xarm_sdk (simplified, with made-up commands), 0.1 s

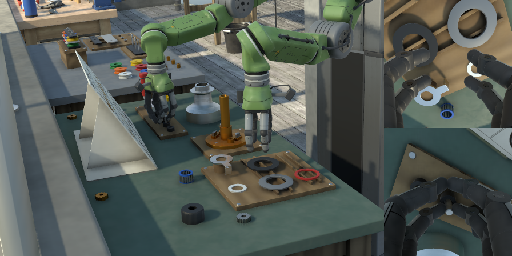R 532 -244 46, 0 0 -100, 18 -98 0, 0, tips 18 -7 146, 18 6 146, -18 12 147, -18 -10 147. L 581 252 110, 0 0 -100, 77 64 0, 42, tips 18 29 147, 18 -29 147, -18 -29 147, -18 29 147. Base. Camera 1571 1319 686, -56 -76 -34, -79 61 -7
right.set_servo_cartesian([532.3, -244.1, 45.9, -179.9, 0.0, 10.1])
right.set_gripper_position(0)
right.move_thumb(18.4, -6.7, 145.7)
right.move_index(18.4, 6.5, 145.8)
right.move_middle(-18.4, 11.8, 147.0)
right.move_ring(-18.4, -9.8, 147.3)
left.set_servo_cartesian([581.3, 251.7, 110.4, -179.9, 0.0, 129.7])
left.set_gripper_position(286)
left.move_thumb(18.4, 29.3, 146.6)
left.move_index(18.4, -29.1, 146.5)
left.move_middle(-18.4, -29.1, 146.5)
left.move_ring(-18.4, 29.4, 146.5)
base.move(0.0, 0.0, 0.0)

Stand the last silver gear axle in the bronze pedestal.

right.set_servo_cartesian([532.6, -243.6, 57.1, -179.9, 0.0, 10.2])
right.move_thumb(18.4, -4.8, 144.8)
right.move_index(18.4, 3.4, 144.7)
right.move_middle(-18.4, 4.4, 144.0)
right.move_ring(-18.4, -1.9, 144.3)
left.set_servo_cartesian([581.3, 251.5, 110.4, -179.9, 0.0, 129.7])
left.set_gripper_position(287)
left.move_thumb(18.4, 29.2, 146.8)
left.move_index(18.4, -29.5, 146.6)
left.move_middle(-18.4, -29.5, 146.6)
left.move_ring(-18.4, 29.7, 146.6)
base.move(0.1, 0.0, 0.0)
